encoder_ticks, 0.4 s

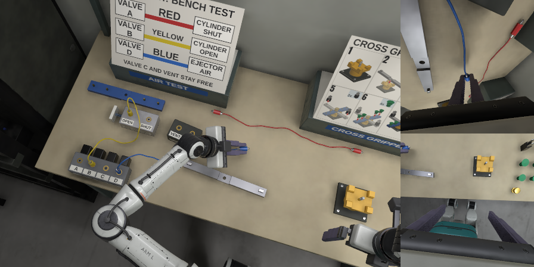R joints 128 23 -85 107 -50 97 -91, 301 -46 1118, 0 0 -100, 0 -100 0, 128. L joints 74 81 -81 105 112 -47 122, 508 306 909, 44 -54 -72, 88 42 22, 15. Torso joints 319. Base. Camera 130 309 2024, 31 13 -94, 39 -92 1
3507,2305,1081,3267,1478,3152,1010,128,2886,2974,1131,3240,3323,1515,3435,15,319,0,0,2048

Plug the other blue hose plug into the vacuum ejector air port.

3507,2305,1081,3267,1478,3152,1010,128,2919,3047,1182,3304,3229,1471,3136,0,319,0,0,2048
